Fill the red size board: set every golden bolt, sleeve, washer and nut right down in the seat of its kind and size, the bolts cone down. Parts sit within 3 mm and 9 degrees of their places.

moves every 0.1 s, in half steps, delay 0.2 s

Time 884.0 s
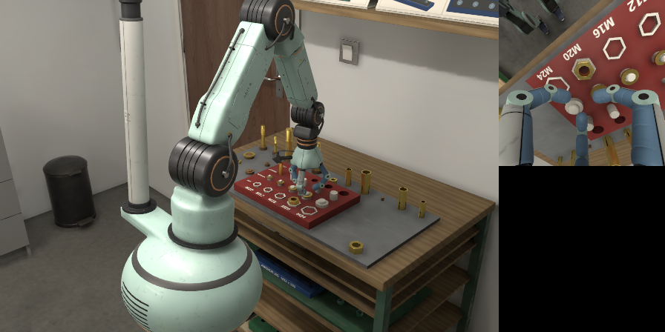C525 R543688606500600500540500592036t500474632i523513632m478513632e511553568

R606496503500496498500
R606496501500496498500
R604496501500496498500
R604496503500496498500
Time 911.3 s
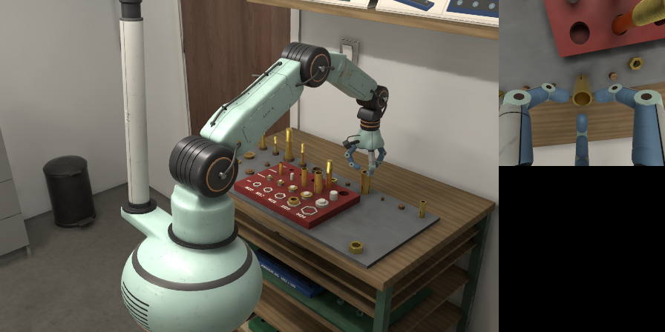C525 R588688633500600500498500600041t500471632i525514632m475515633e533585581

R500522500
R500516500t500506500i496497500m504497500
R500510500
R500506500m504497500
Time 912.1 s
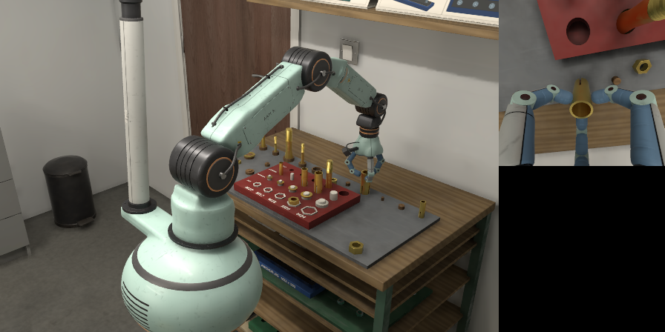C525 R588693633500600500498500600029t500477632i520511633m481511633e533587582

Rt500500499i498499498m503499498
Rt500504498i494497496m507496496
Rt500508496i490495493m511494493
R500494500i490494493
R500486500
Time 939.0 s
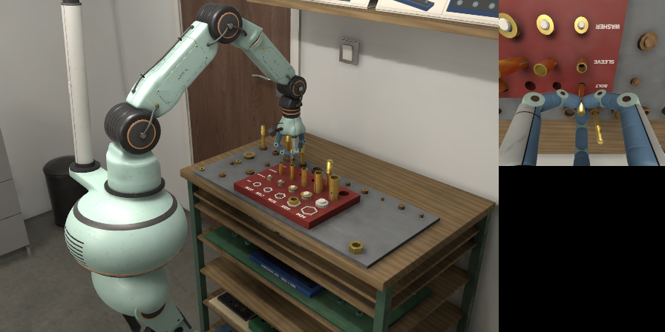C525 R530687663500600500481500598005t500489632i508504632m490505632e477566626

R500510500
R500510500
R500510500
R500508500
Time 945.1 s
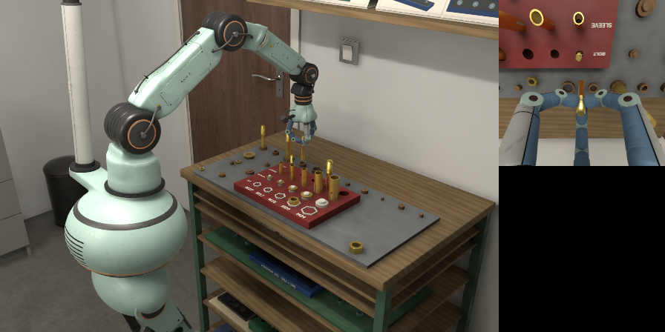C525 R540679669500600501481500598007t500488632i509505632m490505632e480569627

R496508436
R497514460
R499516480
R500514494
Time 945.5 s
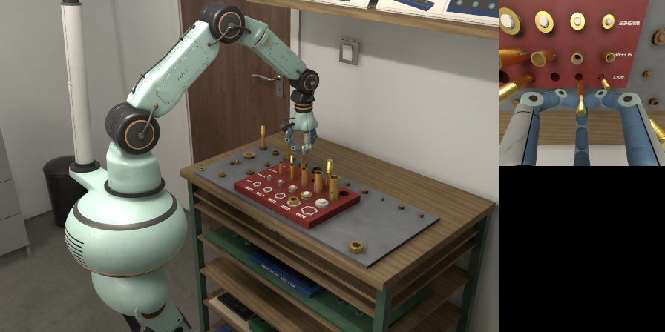C525 R539681655500600501481499598006t500488632i509505632m490505632e479564620

R498508498
R498504500
hold
hold
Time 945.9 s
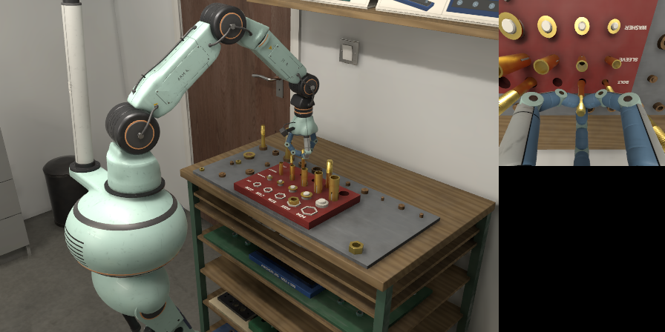C525 R538683654500600500481500598006t500488632i509505632m490505632e480565620

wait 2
R498504502
R496506502
R498508500
R500508500
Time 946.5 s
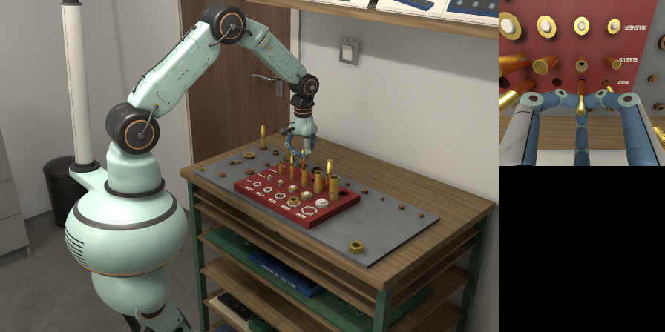C525 R538684654500600500481500598006t500488632i509505632m490505632e480566621

R500510500
R500510500
R500510500
R500508500
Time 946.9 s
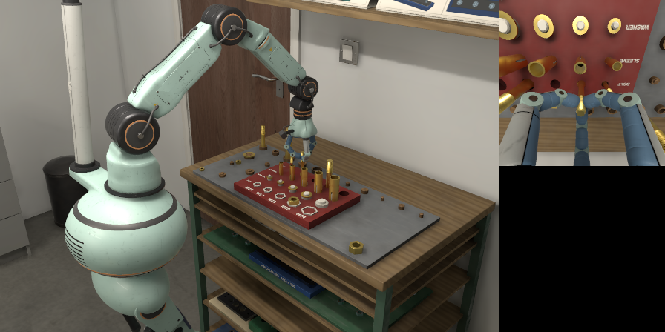C525 R538686654500600500481500598007t500488632i509505632m490505632e481567621

R500508500
R500508500
R500510500i492494493m509495494
R500508500t500503498i496497497m505497497
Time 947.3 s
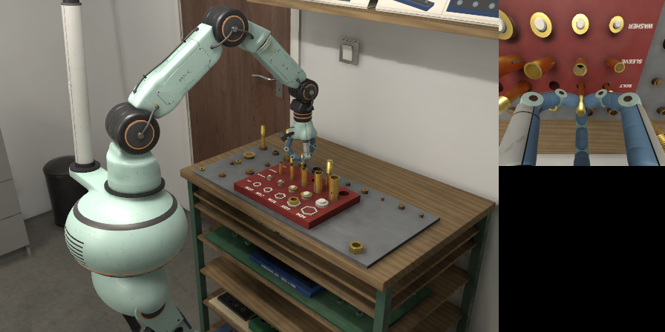C525 R538688654500600500481500598007t500488632i509505632m490505632e481568622

Rt500501500i499500500m501500500
Rt500498500i502501500m498501500
Rt500496500i503502500m496502500
Ri503502499
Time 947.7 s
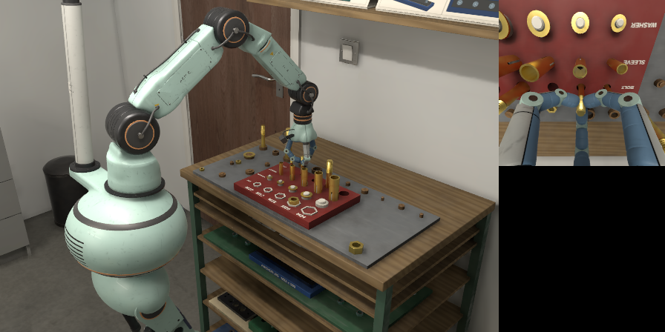C525 R538689654500600500481500598009t500487632i510506632m489506632e482568622

hold
Ri503501500m498501500
hold
Ri502501501
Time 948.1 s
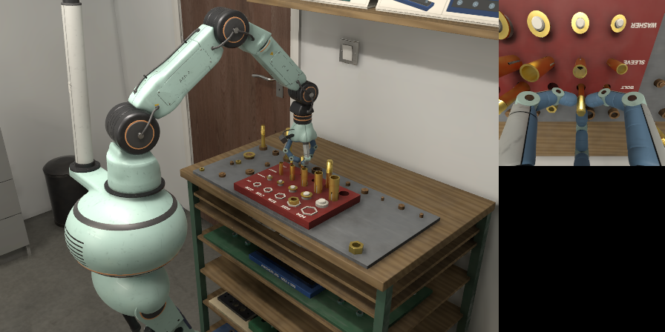C525 R538689654500600500481500598017t500483632i514508632m486508632e482568622

Rt500499501m499501501
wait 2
R500494500
R500484500
R500468500
R498454502t500494500i505503500m495503500
R495450516t500491500i508504500m492504500
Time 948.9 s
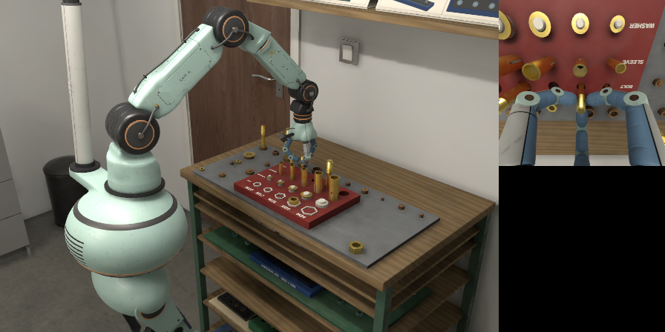C525 R538686654500600500481500598018t500483633i515509632m485509633e480566621

R493450537i507504500m493504500
R488460565t500496500
R484470589
R481482598
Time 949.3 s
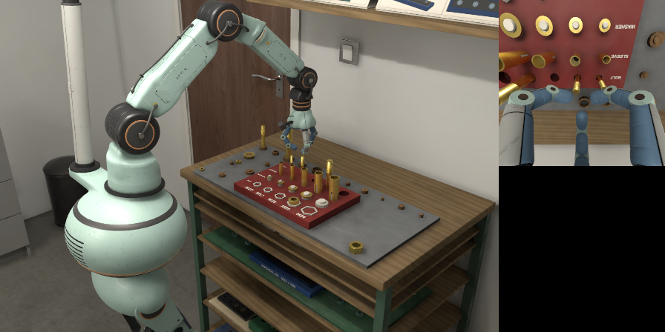C525 R537676660500600500481500598034t500474633i521512632m478512633e476563623

R479488602
R479490602
R481492596
R484498583
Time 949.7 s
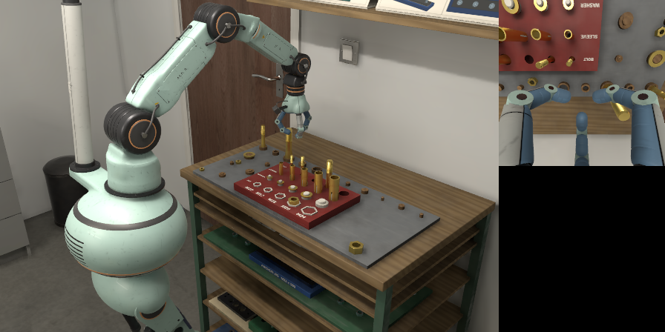C525 R533672681500600499481501598036t500474633i522513633m477513633e474569633

R488506565
R493512539
R497516516
R500512506
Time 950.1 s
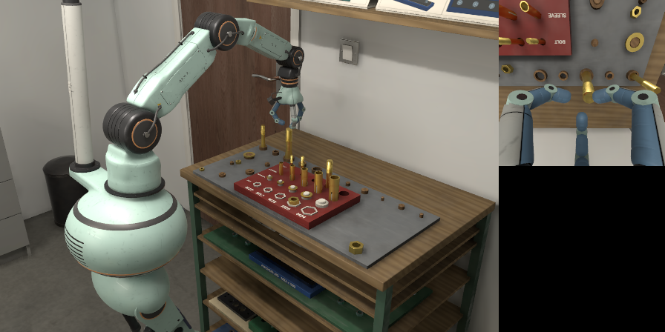C525 R530672697500600499481501598036t500474633i522513633m477513633e474576640

R500508502
R500504500
hold
hold
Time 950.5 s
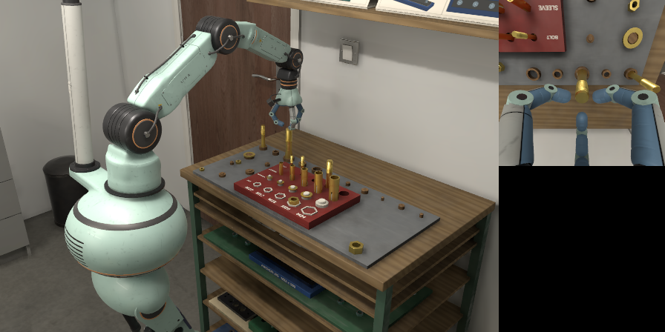C525 R530674699500600500481500598036t500474633i522513633m477513633e474577641

hold
R500508500
R500516500
R500522500
R498524500
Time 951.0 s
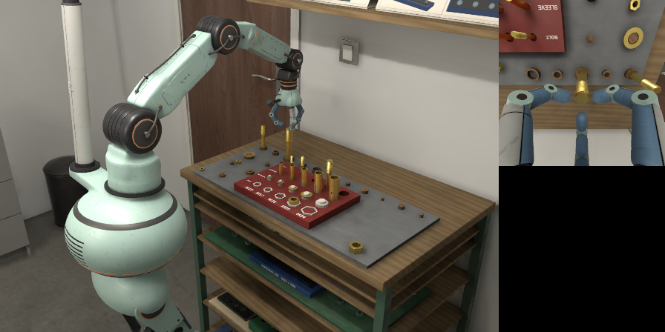C525 R530676699500600500481500598036t500474633i522513633m477513633e475578641

R498526500
R500522502t500506500i496498500m505497500
R500514500
R500506500i496498500
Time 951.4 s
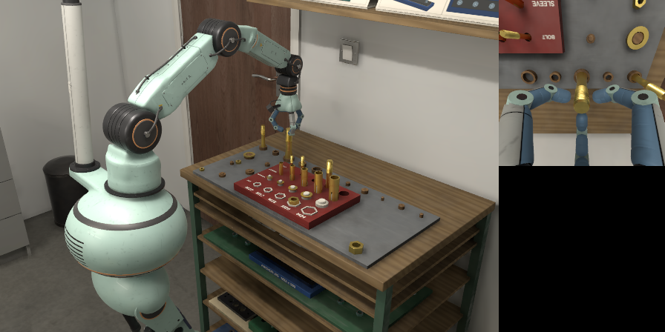C525 R529681699500600500481500598036t500474633i522513633m477513633e475580642

Rt500504500i496497500m505497500
Ri496497500m505497500
Rt500503500i496497500m505497500
Rt500498500i496498500m500500499
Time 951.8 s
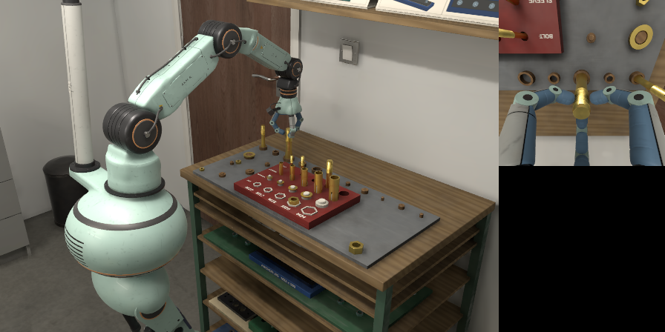C525 R529682699500600500481500598023t500481633i517510633m483510633e476581642

Rt500502498i496498498m505497497
Rt500509494i488494491m513492490
Rt500513492i485492488m517490487
R500494500i486492489m516491488
R500486500t500511494
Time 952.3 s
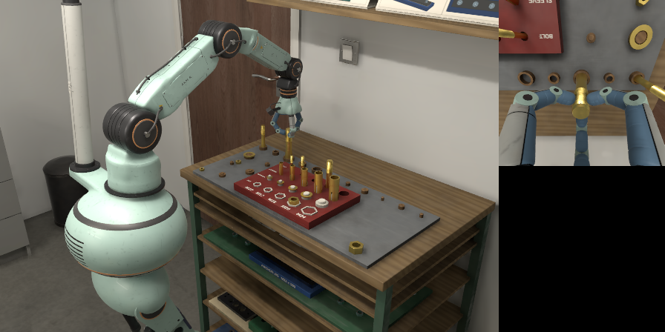C525 R529682699500600500481500598018t500482632i514508632m485508633e476581642

R500474500t500511493i486492489m516490488
R500466498t500513492i484491487m518489486
R504456494t500514490i482490485m520488483
R507450485t500515490i481489484m521487482
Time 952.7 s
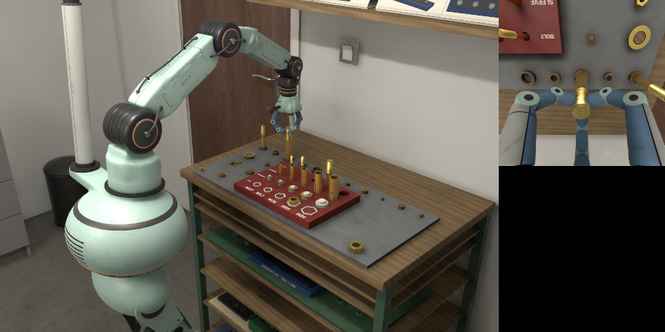C525 R529679699500600500481500598018t500482632i514508632m485509632e475579642

R518442465
R526442444
R537444427
R542452417
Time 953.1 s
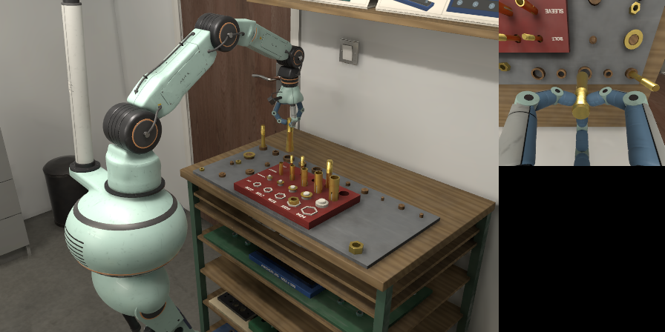C525 R532668693500600500481500598018t500482632i514508632m486509633e474572636

R542460415
R544464411
R544466411
R542466413
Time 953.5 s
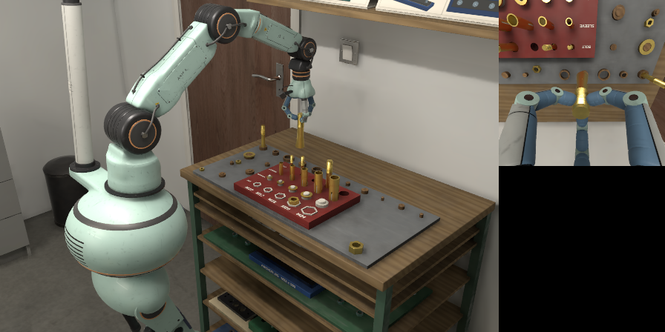C525 R541659676500600501481499598018t500482632i515508632m486509633e476565625

R544464413
R544466411
R544468411
R544468411
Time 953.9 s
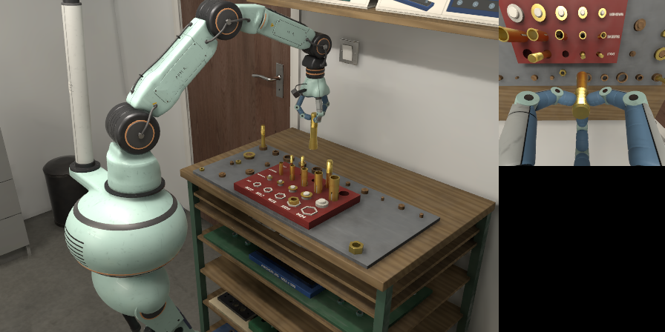C525 R550652656500600501481499598018t500482632i515508632m486509633e478561616

R544472413
R544480411m520486482
R542496413
R539512421
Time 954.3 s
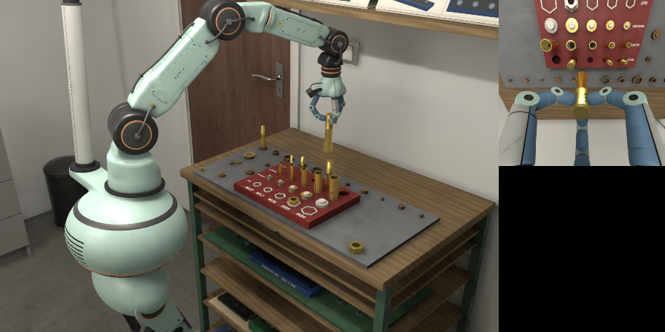C525 R560646637500600501481499598018t500482632i515508632m486509633e482561607

R532534440
R521554460
R509574479
R502584494
